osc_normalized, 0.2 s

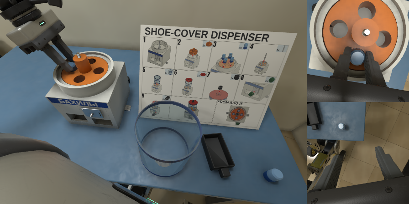R 275 -338 293, 22 14 -97, 53 -85 0, 60. L 317 382 197, 10 -33 -94, -96 -30 1, 24. Base. Head 24 52. Camera 109 31 447, 56 25 -79, 41 -91 0

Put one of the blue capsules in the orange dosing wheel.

[0.000, 0.000, 0.000, 0.000, 0.000, 0.000, -0.09, -0.001, -0.001, -0.005, 0.000, 0.000, 0.000, 1.00, 0.000, 0.000, 0.000, 0.000, 0.000]
